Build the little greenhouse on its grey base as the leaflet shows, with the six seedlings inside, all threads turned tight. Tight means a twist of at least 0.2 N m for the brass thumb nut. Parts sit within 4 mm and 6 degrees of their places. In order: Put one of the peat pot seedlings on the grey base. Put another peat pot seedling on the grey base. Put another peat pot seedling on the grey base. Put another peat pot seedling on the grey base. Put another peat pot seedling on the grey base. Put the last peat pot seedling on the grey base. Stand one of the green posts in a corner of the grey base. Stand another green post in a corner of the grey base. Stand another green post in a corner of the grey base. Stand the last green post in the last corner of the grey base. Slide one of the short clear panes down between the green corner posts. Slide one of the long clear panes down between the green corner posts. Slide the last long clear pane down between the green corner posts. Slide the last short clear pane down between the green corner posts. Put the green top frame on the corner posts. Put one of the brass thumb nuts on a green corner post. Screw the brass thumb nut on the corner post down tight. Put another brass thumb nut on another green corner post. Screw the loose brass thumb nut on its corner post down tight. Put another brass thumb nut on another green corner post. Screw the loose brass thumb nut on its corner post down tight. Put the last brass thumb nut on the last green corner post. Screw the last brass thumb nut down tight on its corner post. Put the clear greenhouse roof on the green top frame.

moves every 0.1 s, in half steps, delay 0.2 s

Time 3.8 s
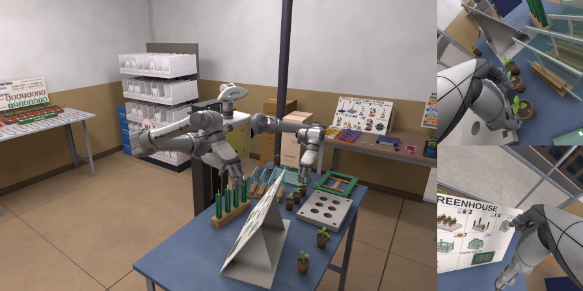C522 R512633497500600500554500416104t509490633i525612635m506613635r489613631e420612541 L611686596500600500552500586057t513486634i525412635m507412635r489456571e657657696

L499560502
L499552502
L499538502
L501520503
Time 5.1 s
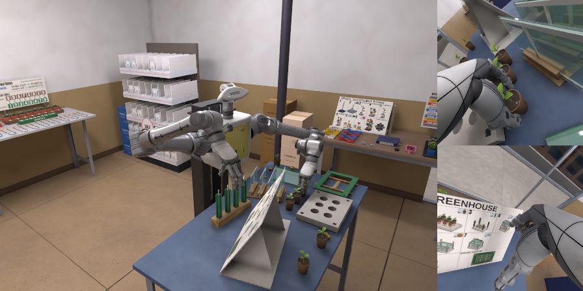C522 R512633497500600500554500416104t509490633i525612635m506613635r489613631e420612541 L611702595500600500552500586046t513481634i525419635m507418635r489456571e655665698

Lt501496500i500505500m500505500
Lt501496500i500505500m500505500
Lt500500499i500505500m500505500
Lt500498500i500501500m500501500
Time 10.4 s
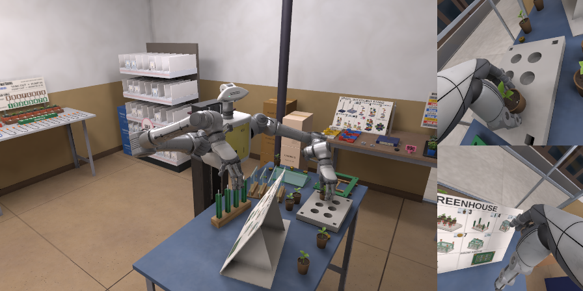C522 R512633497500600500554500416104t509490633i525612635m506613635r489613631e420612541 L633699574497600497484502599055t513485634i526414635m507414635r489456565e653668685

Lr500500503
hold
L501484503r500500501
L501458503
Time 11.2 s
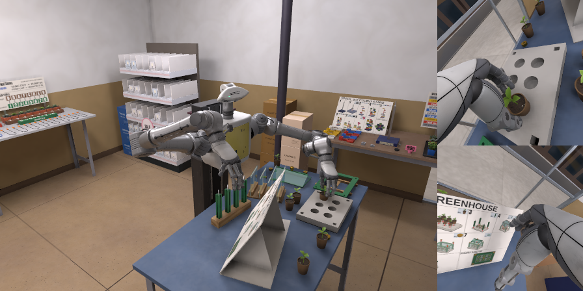C522 R512633497500600500554500416104t509490633i525612635m506613635r489613631e420612541 L633686575497600497484502599058t512486634i526413635m507413635r489457571e656660684

L430462509501510498500e500478473
L399484512501516498500e494496463
L387506513504518497500
L392522511504516497500
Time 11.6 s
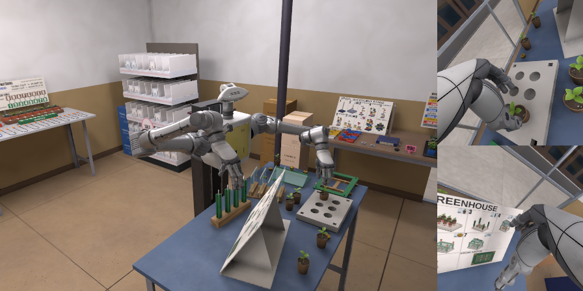C522 R512633497500600500554500416104t509490633i525612635m506613635r489613631e420612541 L621677576498600498490502599058t512486634i526413635m507413635r489457571e656655678

L414534509501514498500
R501498503 L449540507500508500500
L477532506502504501500
L491514504
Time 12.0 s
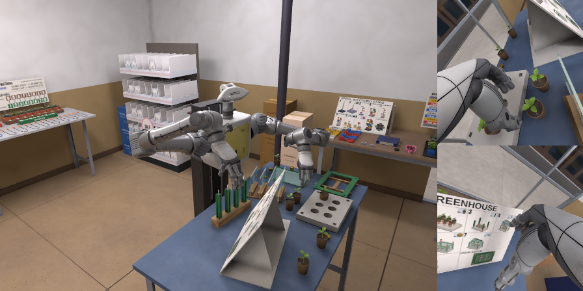C522 R512633497500600500554500416104t509490633i525612635m506613635r489613631e420612540 L600684578500600499501501600058t512486634i526413635m507413635r489457571e653660671

hold
hold
hold
L503518504
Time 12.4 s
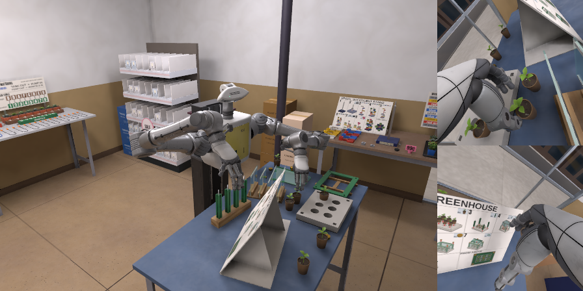C522 R512633497500600500554500416104t509490633i525612635m506613635r489613631e420612540 L599686578500600500502500600058t512486634i526413635m507413635r489457571e653662670

L504536502
L502550501
L501558503
L501552503
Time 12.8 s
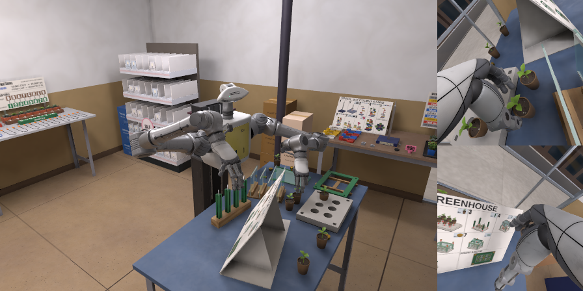C522 R512633497500600500554500416104t509490633i525612635m506613635r489613631e420612540 L599695578500600501502499600058t512486634i526413635m507413635r489457571e652666672

L499538502498500499500
L499520502
hold
hold
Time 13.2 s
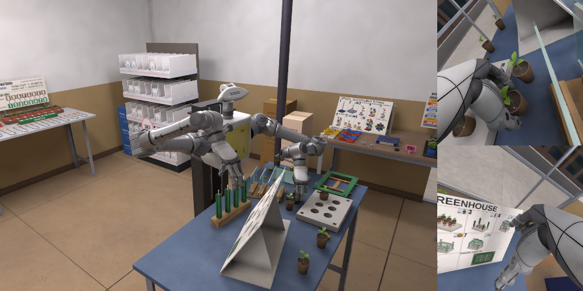C522 R512633497500600500554500416104t509490633i525612635m506613635r489613631e420612540 L599702578500600500502500600058t512486634i526413635m507413635r489457571e650673674

hold
Lt501496500i500504500m500503500
Lt501495500i500505500m500505500
Lt501495500i500505500
Lt501496500i500505500m500504500
Lt501496500i500505500m500504500
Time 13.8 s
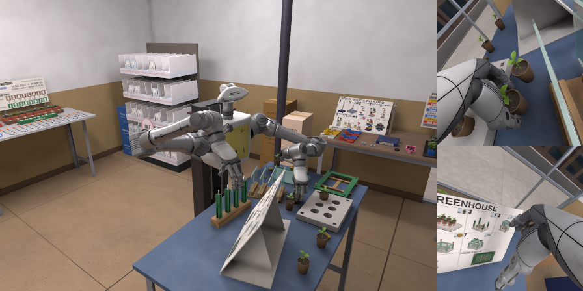C522 R512633497500600500554500416104t509490633i525612635m506613635r489613631e420612540 L599702578500600500502500600049t513482634i526417635m507417635r489457571e650673674

Lt501496500i500505500m500504500
Lt501496500i500505500m500504500
Lt501496500i500505500m500504500
Lt500501500i500501500m500504500
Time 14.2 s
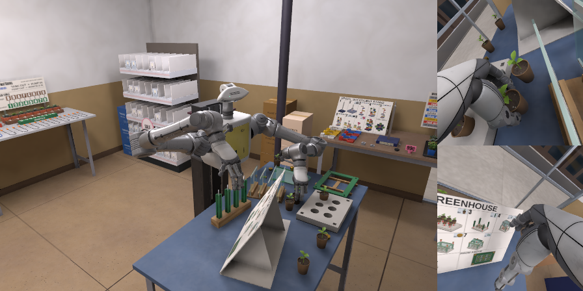C522 R512633497500600500554500416104t509490633i525612635m506613635r489613631e420612540 L599702578500600500502500600040t514478634i526423636m507422635r489457571e650673674

Lt500501500m500504501
Lm500504501
Lt501494499i499503499m500500499
Lt501489498i499505499m500501498r500499498
Lt501491499r500500497
Lt501491499m500503499r500500497
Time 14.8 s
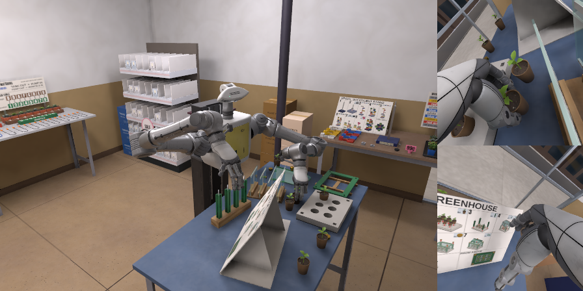C522 R512633497500600500554500416104t509490633i525612635m506613635r489613631e420612540 L599702578500600500502500600038t514478634i526424635m507424635r489457571e650673674

Lt500491499i499506499m500504499r500500497
Lt500490498r500500497
Lt500490498i499507499r500500497
Lt500490498r500499497
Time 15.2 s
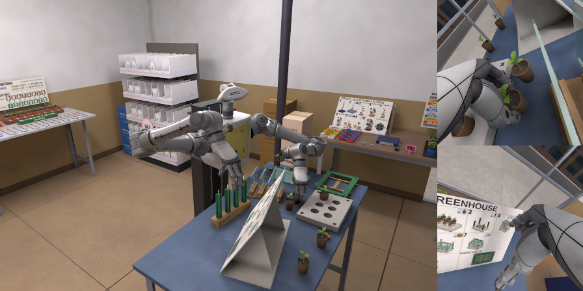C522 R512633497500600500554500416104t509490633i525612635m506613635r489613631e420612540 L599702578500600500502500600037t514477634i526424635m507425635r489456567e650673674

L501486503t500490498r500499497
L501464503t500489498m500504499r500499497
L504444493t500489498r500499497
L510432476t500489498
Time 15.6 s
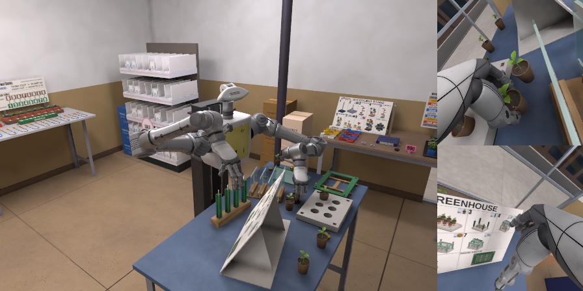C522 R512633497500600500554500416104t509490633i525612635m506613635r489613631e420612540 L600700578500600500502500600036t514477634i526424636m507425635r489455564e651671673

L521434455500498500500t500489498r500499498
L533444432500496500500t500489498r500499499
L541460418499496502500t500488498i499508498
L544476408497496501500t500486497m500505498
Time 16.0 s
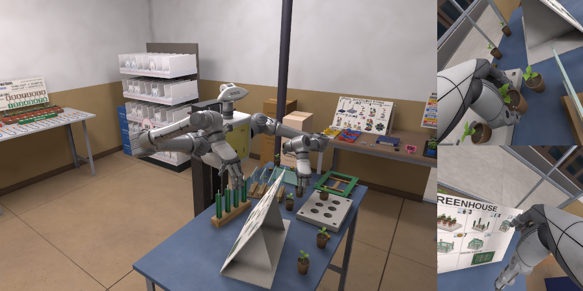C522 R512633497500600500554500416104t509490633i525612635m506613635r489613631e420612540 L604686568500600500501500600036t514477634i526424636m507425635r489454560e651661665

L541494418498496499500t500486497i499509498
L531512437t500486497
L520526461t500486497m500505499
L509536482496498498500t500486497
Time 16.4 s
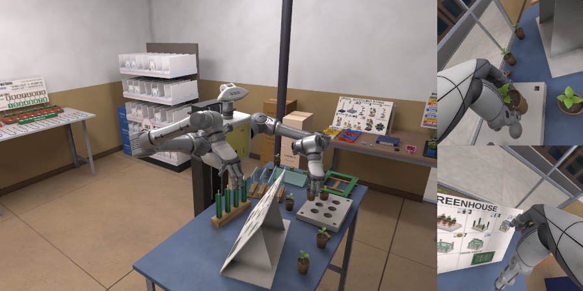C522 R512633496500600500554500416104t509490633i525612635m506613635r489613631e420612540 L612684550499600501498499600036t514477634i526425635m507425634r489454560e647658653

L504532497t500486497
L501516503t500486497
Lt500486497
Lt500486497
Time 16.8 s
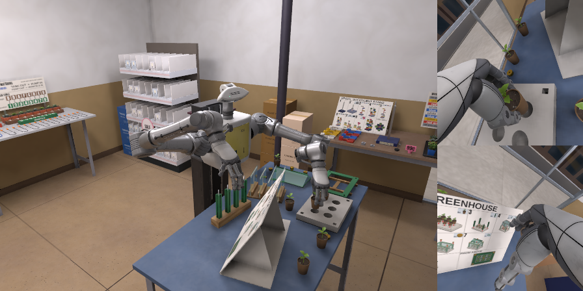C522 R512633497500600500554500416104t509490633i525612635m506613635r489613631e420612541 L614690547500600500498500600036t514477634i526425635m507425635r489454560e646662653

Lt500486497
L501504503499500502500t500486497
L500514504499500506500t500486497
L500522504499500506500t500486497
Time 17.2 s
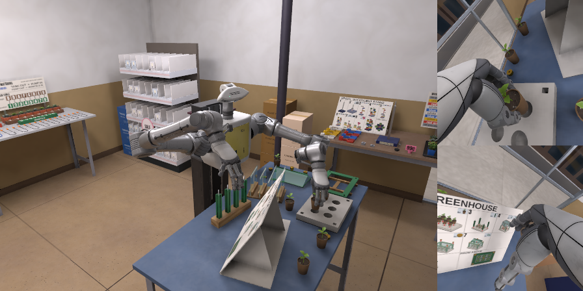C522 R512633497500600500554500416104t509490633i525612635m506613635r489613631e420612541 L614691547500600499498501600036t514477634i526425635m507425635r489454560e646662653

L501526503t500486497
L501526503499500502500t499486497
L501524503t499486497
L500518504t499486497
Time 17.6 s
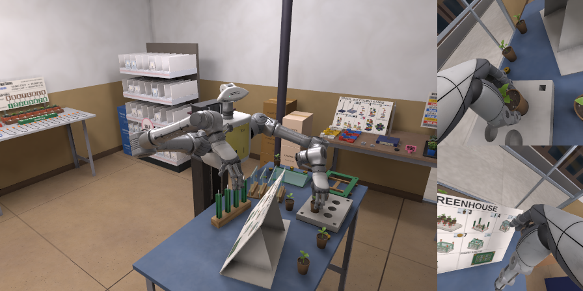C522 R512633497500600500554500416104t509490633i525612635m506613635r489613631e420612541 L614696547496600499498501600036t514477634i526425635m507425635r489454560e646666655

L498508504t499486497
Lt499486497
Lt499486497
Lt499486497
